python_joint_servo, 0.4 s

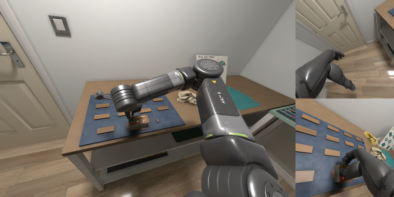R joints 122 45 -111 125 70 -99 126, 462 -226 75, 0 1 -100, 66 -75 0, 9, tips 14 34 124, 25 58 125, 6 60 125, -10 43 56, -22 42 51. L joints 134 85 -79 105 92 -98 20, 405 450 288, 0 0 -100, -100 0 0, 96, tips 15 12 123, 21 -106 124, 4 -106 125, -13 -107 122, -28 -104 102. Torso joints 176. Base. Head -38 30. Camera 152 -54 470, 59 -53 -61, -60 -79 11
right.servo_j([2.133, 0.789, -1.932, 2.184, 1.222, -1.723, 2.191])
right.gripper.move(0.009)
right.move_thumb(0.014, 0.034, 0.124)
right.move_index(0.025, 0.058, 0.125)
right.move_middle(0.006, 0.060, 0.125)
right.move_ring(-0.010, 0.043, 0.056)
right.move_little(-0.022, 0.042, 0.051)
left.servo_j([2.343, 1.487, -1.377, 1.835, 1.606, -1.716, 0.351])
left.gripper.move(0.096)
left.move_thumb(0.015, 0.012, 0.123)
left.move_index(0.021, -0.106, 0.124)
left.move_middle(0.004, -0.106, 0.125)
left.move_ring(-0.013, -0.107, 0.122)
left.move_little(-0.028, -0.104, 0.102)
torso.move(0.176)
base.move(0.000, 0.000, 0.000)
head.move(-0.658, 0.527)

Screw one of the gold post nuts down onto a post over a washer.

right.servo_j([2.227, 0.511, -2.128, 1.802, 1.785, -1.825, 2.906])
right.gripper.move(0.000)
right.move_thumb(0.017, 0.044, 0.121)
right.move_index(0.023, 0.053, 0.124)
right.move_middle(0.006, 0.055, 0.123)
right.move_ring(-0.010, 0.042, 0.056)
right.move_little(-0.021, 0.041, 0.051)
left.servo_j([2.309, 1.486, -1.338, 1.836, 1.605, -1.720, 0.353])
